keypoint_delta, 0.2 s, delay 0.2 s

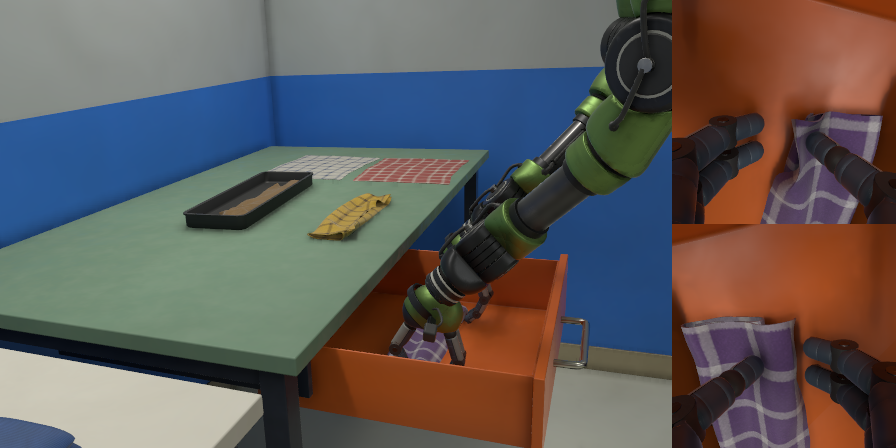R 210 526 1156, -9 99 5, 89 10 -45, 29, tips 0 -24 146, 12 23 147, -12 23 147. L 114 526 914, -10 99 3, -95 -11 28, 30, tips 0 25 146, 12 -23 146, -12 -22 147. Base. Camera 1204, -1 28 96, 100 5 0

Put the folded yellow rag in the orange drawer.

R526491490503502499511499495t500500500i500501500m500501500 L524491490505503498514499495t500500500i500499500m500499500 B500500500
